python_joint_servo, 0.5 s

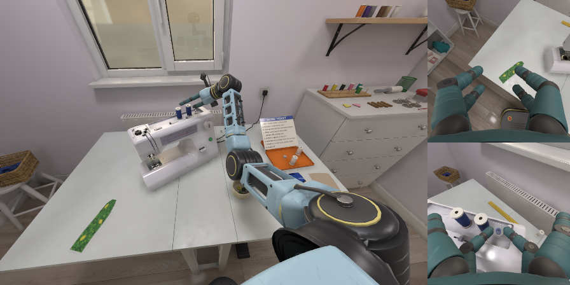R joints 58 10 21 70 24 -81 52, 723 -351 1073, 81 28 -52, 33 -94 -1, 112, tips 19 -92 115, 19 92 115, -19 15 131, -19 -17 132. L joints 115 81 -95 134 -107 80 -31, 474 291 1079, 64 5 -77, 9 -100 0, 51, tips 19 34 131, 19 -33 131, -19 -33 131, -19 33 131. Torso joints 664. Base. Head -34 40. Camera 124 -48 1373, 63 -43 -65, -57 -82 0
right.servo_j([1.009, 0.169, 0.375, 1.221, 0.424, -1.419, 0.916])
right.gripper.move(0.112)
right.move_thumb(0.019, -0.092, 0.115)
right.move_index(0.019, 0.092, 0.115)
right.move_middle(-0.019, 0.015, 0.131)
right.move_ring(-0.019, -0.017, 0.132)
left.servo_j([2.009, 1.419, -1.652, 2.337, -1.869, 1.401, -0.549])
left.gripper.move(0.051)
left.move_thumb(0.019, 0.034, 0.131)
left.move_index(0.019, -0.033, 0.131)
left.move_middle(-0.019, -0.033, 0.131)
left.move_ring(-0.019, 0.033, 0.131)
torso.move(0.664)
base.move(0.000, 0.000, 0.000)
head.move(-0.601, 0.701)

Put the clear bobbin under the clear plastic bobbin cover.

right.servo_j([0.985, 0.163, 0.381, 1.271, 0.429, -1.439, 0.922])
right.move_index(0.019, 0.091, 0.115)
right.move_middle(-0.019, 0.006, 0.128)
right.move_ring(-0.019, -0.008, 0.130)
left.move_index(0.019, -0.034, 0.131)
left.move_middle(-0.019, -0.034, 0.131)
